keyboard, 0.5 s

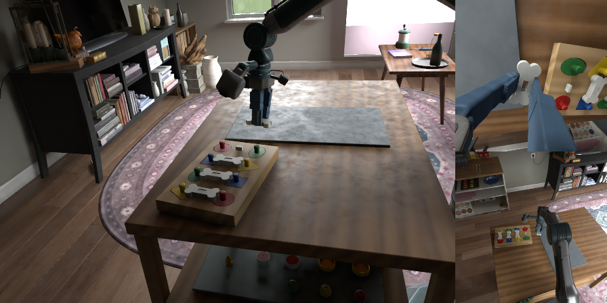R 55 447 1012, -8 99 -10, -54 -13 -83, 23. Base. Camera 529, -4 47 88, 100 8 0

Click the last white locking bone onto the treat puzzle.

> a53 f4 s81 q9 x23
